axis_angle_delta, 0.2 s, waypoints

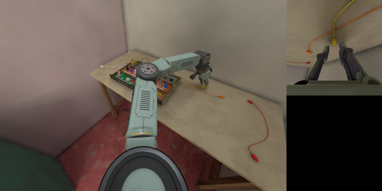R 805 -445 46, 11 -51 -85, 99 17 3, 30. Base. Camera 234 0 547, 67 0 -75, 0 -100 0

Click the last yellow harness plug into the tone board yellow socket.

position: 0.1 0.1 -0.8; rotation: -0.41 0.81 0.41 1.2
base: 0.0 0.0 0.0
